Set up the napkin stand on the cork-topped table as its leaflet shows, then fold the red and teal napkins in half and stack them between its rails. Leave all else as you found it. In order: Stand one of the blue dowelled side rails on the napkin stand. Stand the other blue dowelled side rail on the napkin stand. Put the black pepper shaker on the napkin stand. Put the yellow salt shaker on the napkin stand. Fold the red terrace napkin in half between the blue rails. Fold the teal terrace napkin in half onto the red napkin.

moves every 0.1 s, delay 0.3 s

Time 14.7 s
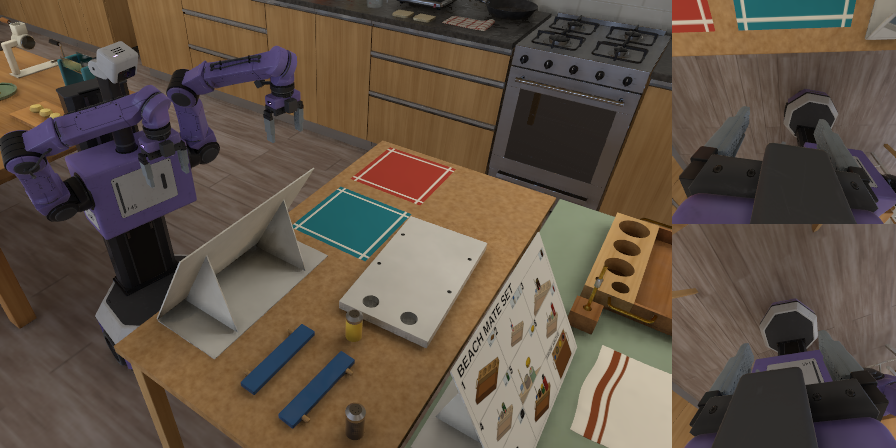C537 R384687550500600500427500432094e306655528 L462677594500600500427500432094e386651617

hold
R500499500 L500499500
R500496500e500496500 L500496500e500497500
R500492500e500492500 L500492500e500492500
R500488500e500487500 L500488500e500487500
R500484500e500483500 L500484500e500483500
R500480500e500479500 L500479500e500479500
R500475501e500475500 L500475500e500476500
R500471501e500473501 L500471500e501473501
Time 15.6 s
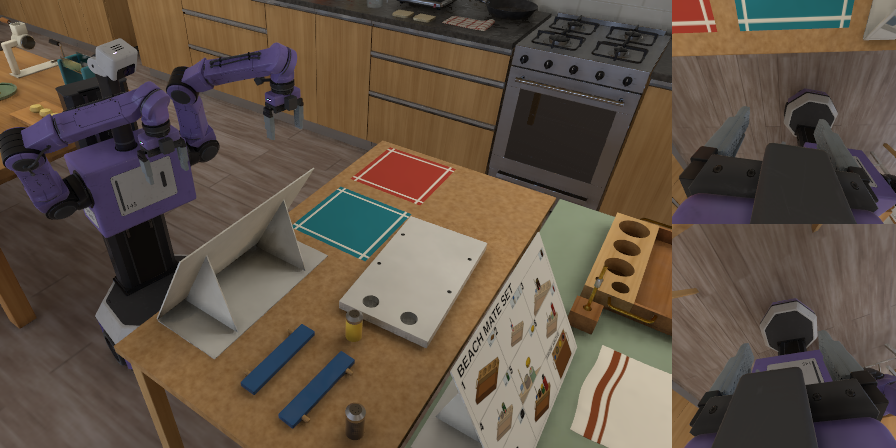C537 R384685550500600500427500432094e306653528 L462675594500600500427500432094e386649617

R499467500e500471503 L500467500e502472502
R500467500e500471502 L500467500e502472502
R500469500e500471502 L500469500e501472502
R500471500e500472500 L500472500e500472501
R500473500e500472500 L500473500e499472500
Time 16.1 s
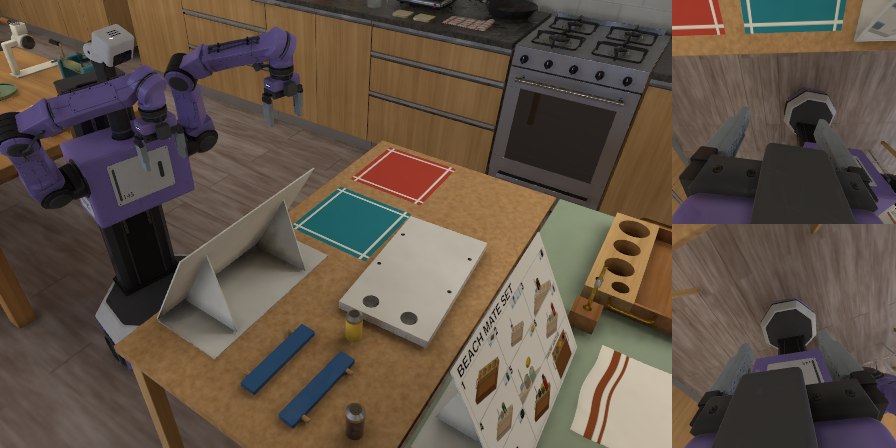C537 R384673550500600500427500432094e306643528 L462663594500600500427500432094e387639618

R500473500e500472499 L500473500e499472500
R500473500e500472499 L499472500e499472500
R500472500e500472500 L499471500e500472500
R500471500e500472501 L500471500e500472500
R500471500e500472500 L500472500e500472500
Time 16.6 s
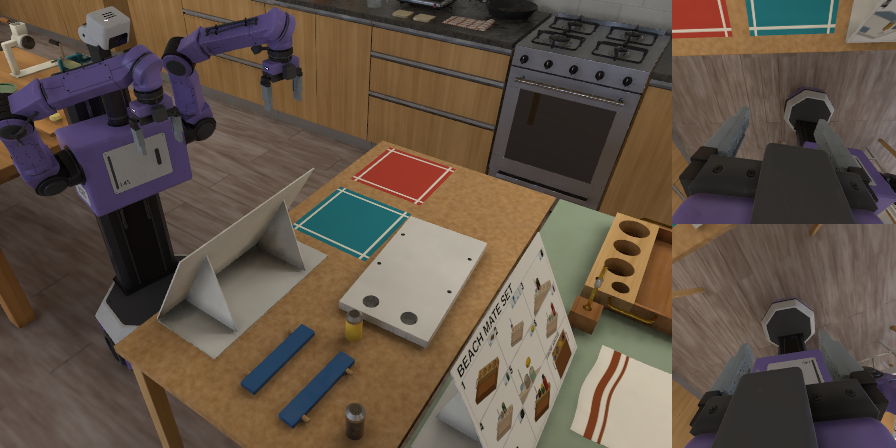C537 R384662550500600500427500432094e306631529 L462652594500600500427500432094e387627618

R499471500e500472500 L500472500e500472500
R500472500e500473500 L500473500e500472500
R500473500e500473500 L500473500e500473500
R500474500e500473500 L500473500e500473500
R500473500e500473500 L500472500e500473500
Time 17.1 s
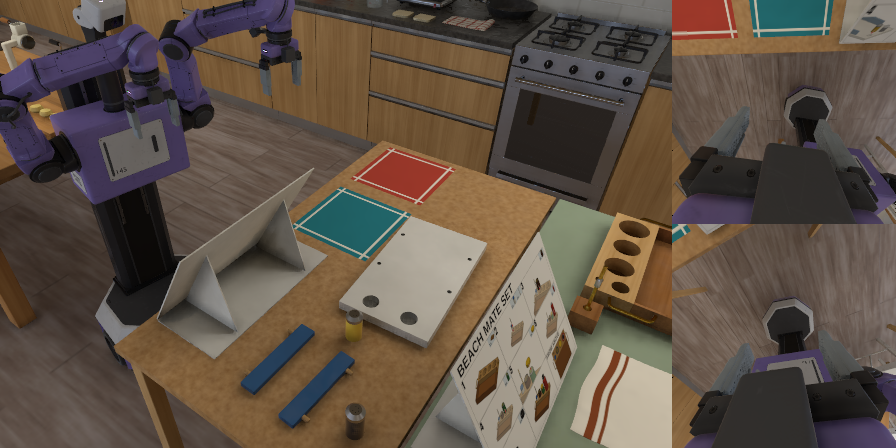C537 R384650550500600500427500432094e306620529 L462640594500600500427500432094e387615618

R500473500e500473500 L500472500e500473500
R500473500e500473500 L500473500e500473500
R500474500e500473500 L500474500e499473499
R500473500e500473500 L500473500e500473500
R499473500e500473500 L500473500e500473500
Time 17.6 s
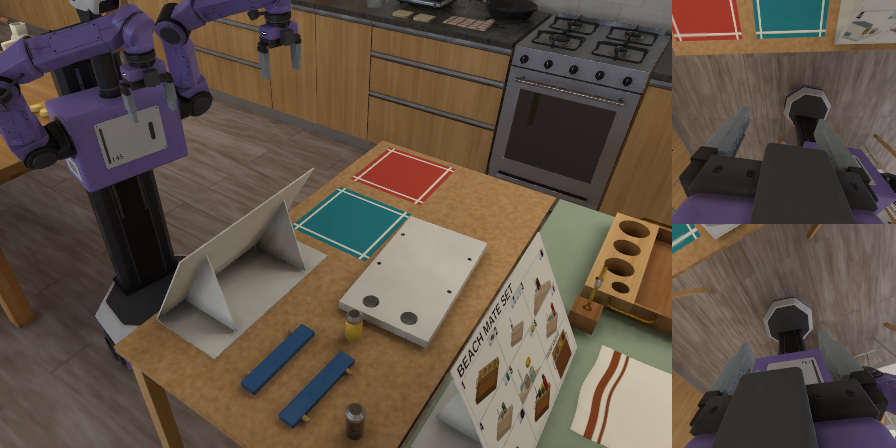C537 R384639550500600500427500432094e306608529 L462628594500600500427500432094e387604618

R499473500e500473499 L500474500e500473500
R499473500e500473500 L500473501e499473500
R500472500e500473500 L500472501e500473500
R500472500e500473501 L500472500e500473500
R500474500e500473500 L500474500e499473500
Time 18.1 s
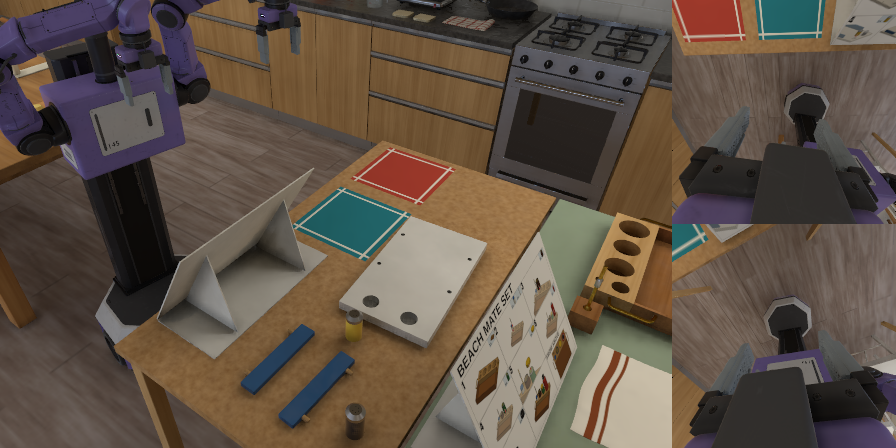C537 R384628550500600500427500432094e306597529 L462618594500600500427500432094e387593618

R500473501e500473500 L500473500e500473500
R500474500e500473500 L499473500e499473500
R500472500e500473500 L499472500e500473500
R500473500e500473500 L500473500e500473500
R500473500e500473500 L500473500e500473500
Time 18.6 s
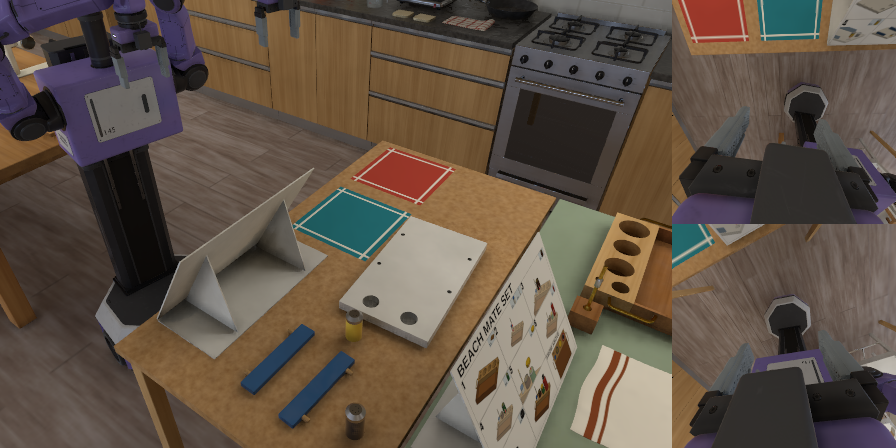C537 R384616550500600500427500432094e306586529 L462606594500600500427500432094e387582618

R500474500e500473500 L500474500e500473500
R500474500e500473499 L500474500e499473500
R500474500e500473499 L500474500e499473499
R500476500e500474497 L500476500e498473498
R500480500e500476497 L500480500e497475497
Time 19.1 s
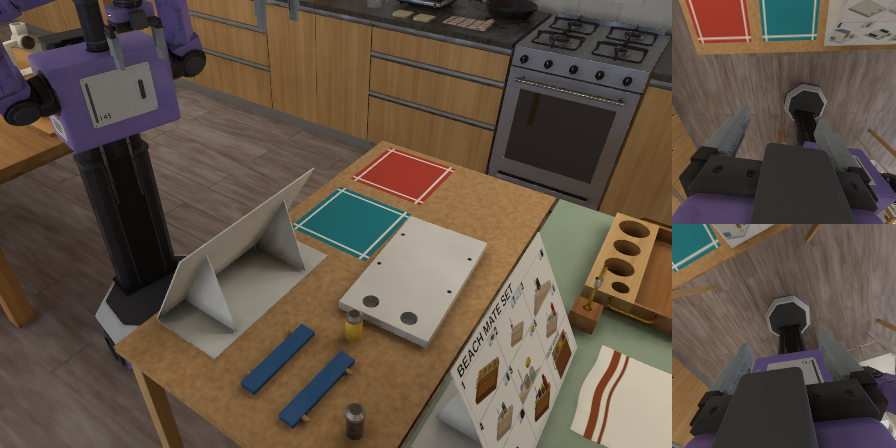C537 R384605550500600500427500432094e306575529 L462595594500600500427500432094e387571618

R500484500e500481497 L500484500e498480498
R500489500e500487499 L500489500e499487499
R500493500 L500493500e500493500
hold
hold
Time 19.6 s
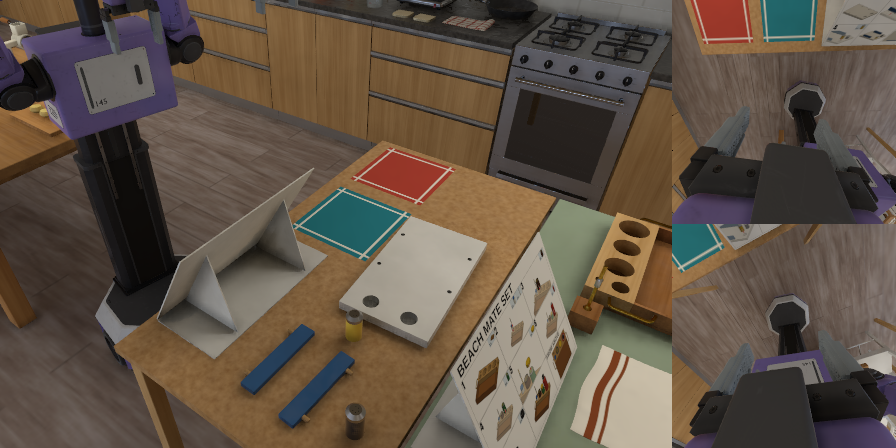C537 R384597550500600500427500432094e306564528 L462587594500600500427500432094e386560617

hold
hold
Le501498504
Le502496510
Le503494515
hold
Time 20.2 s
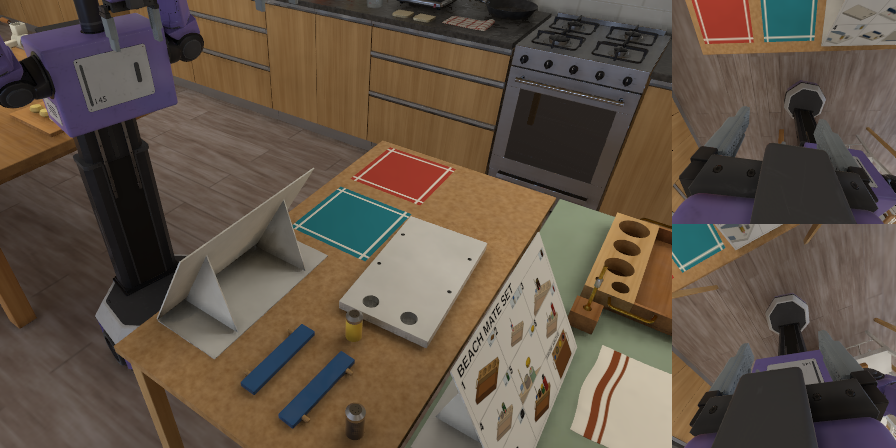C537 R384596550500600500427500432094e306563528 L462586594500600500427500432094e386558617

hold
hold
hold
B501500500
B506500501
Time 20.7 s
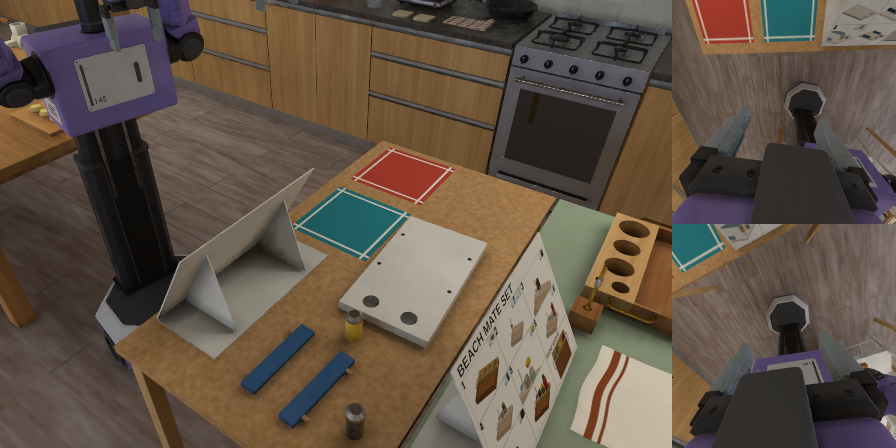C537 R384595550500600500427500432094e306563528 L462586594500600500427500432094e387557621

B513500504
B523500506
B532500509
B540500511
B547501513
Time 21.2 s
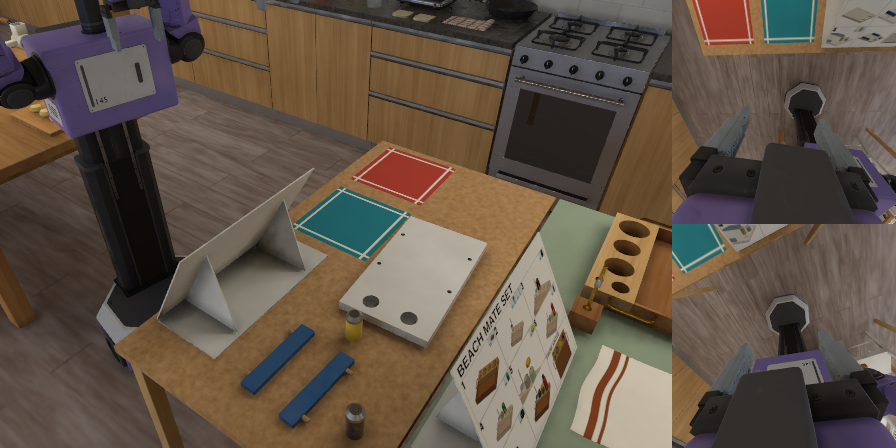C537 R386595549500600500427500431094e308563526 L464585593500600500427500432094e388557620

B554501515
B561501516
B566501516
B570501518
B572501519
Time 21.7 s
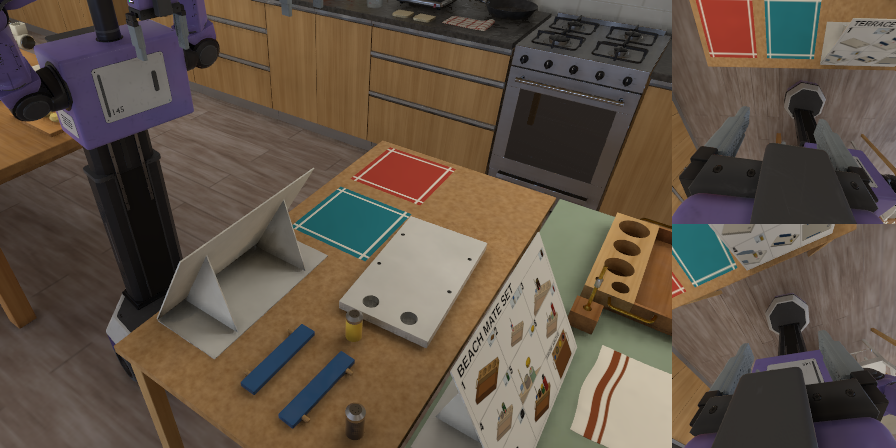C537 R405595534500600500430500428094e327563510 L481585582500600500430500429094e403557607

B574501520
B575501520
B575501520
R500500501 L500500501 B573502520
B570501519
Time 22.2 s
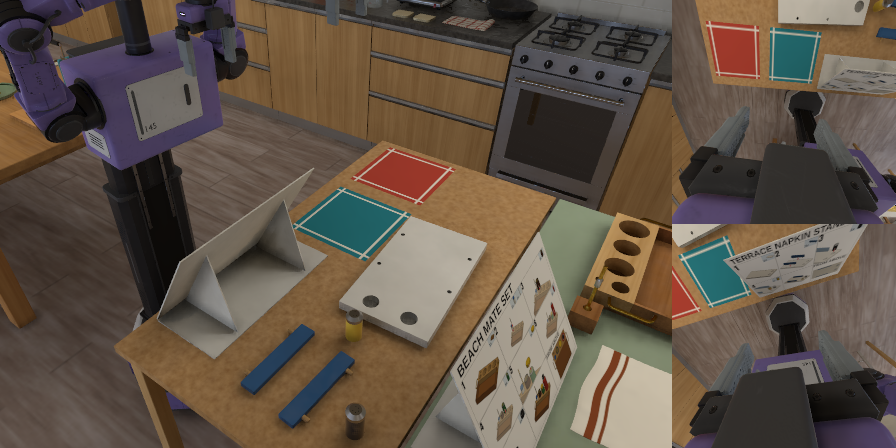C537 R437595513500600500435500424094e358563485 L509585566500600500435500424094e429557586

B567501516
B562501515
B556501516
L498499501 B549501512
B542501510
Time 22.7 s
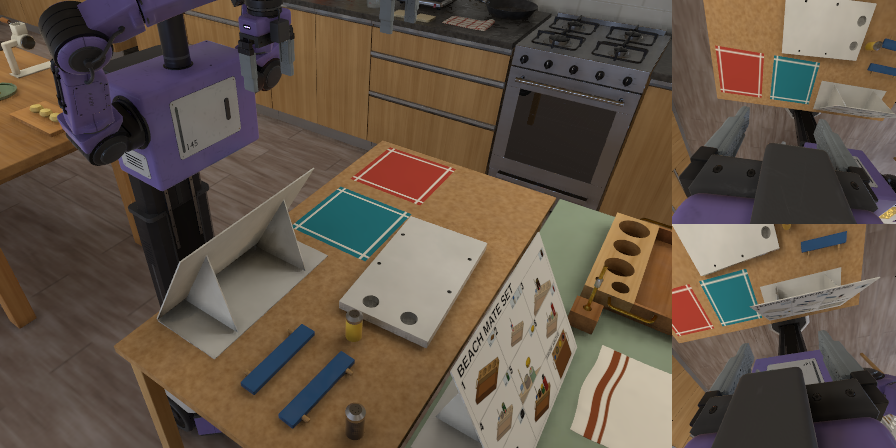C537 R469596495500600500440500420094e393563462 L538586553500600500440500420094e456557567

B534501508
B526500506
B517500503
R497499501
hold
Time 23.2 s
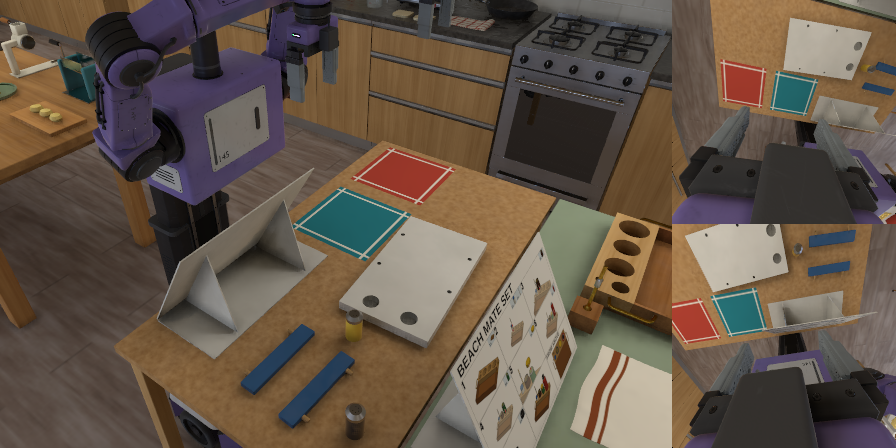C537 R490596485500600500444500417094e417563447 L556586546500600500444500417094e475557556

hold
hold
hold
hold
hold
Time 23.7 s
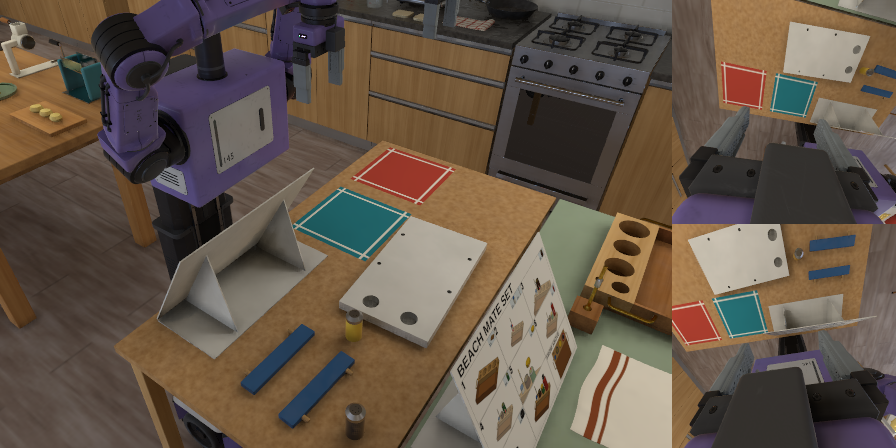C537 R492595484500600500444500417094e421563445 L557585545500600500444500417094e479557554

hold
hold
hold
hold
hold
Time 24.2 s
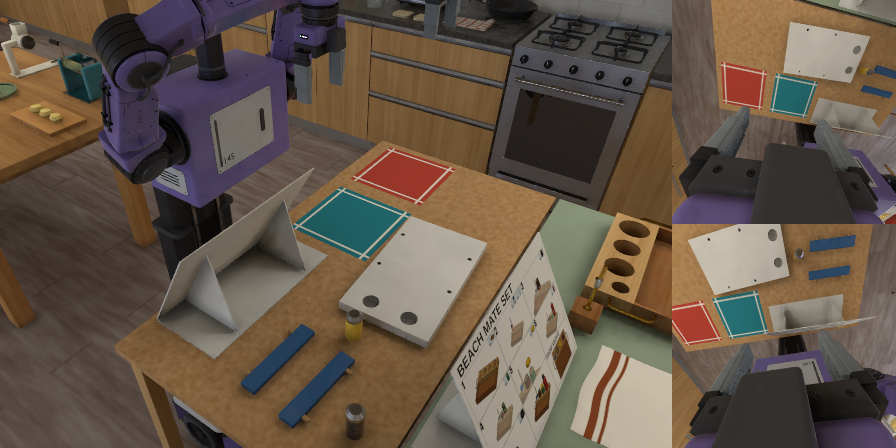C537 R492596484500600500444500417094e421563445 L558585545500600500444500417094e479557554

R498508495500497500500
R496518489500492500500
R492533479500486500500
R489545471500481500500e493526457
R487555465500477500500e492535450
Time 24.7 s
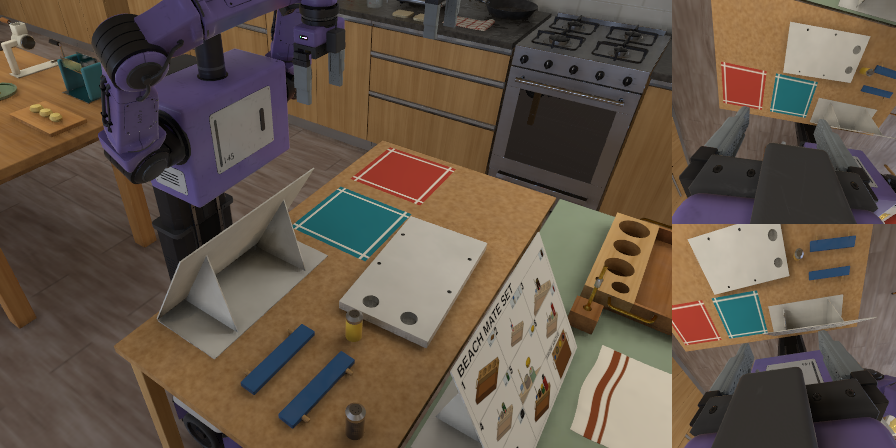C537 R492597484500600500445500416094e421563445 L558586545500600500444500417094e479557554

R487559463500475500500e491540450
R487560462500475500500e489543453
R486560463500475500494e487545458
R486560463500475500500e485547461
R485561463500475500493e483548466
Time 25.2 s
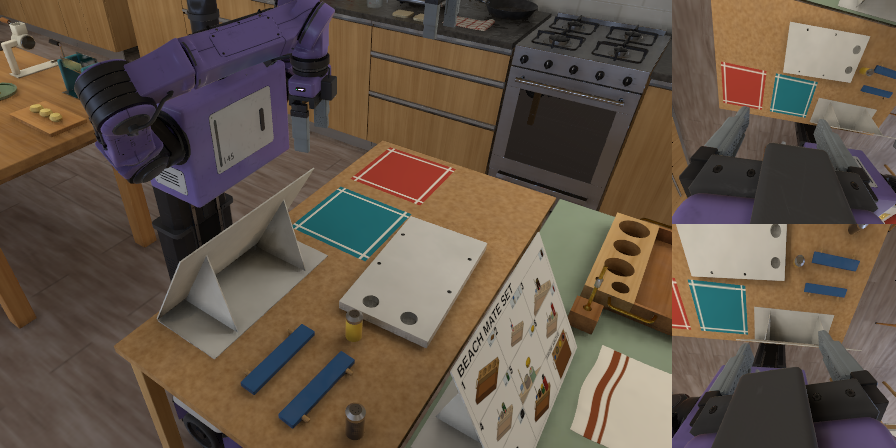C537 R488617471500600500472500404094e418574428 L558585545500600500444500417094e479557554

R486561462500475500500e481549470
R485561462500475500493e477550474
R485560463499475500500e476548479
R485560463499475500493e474546483
R484559463499475500500e471543487
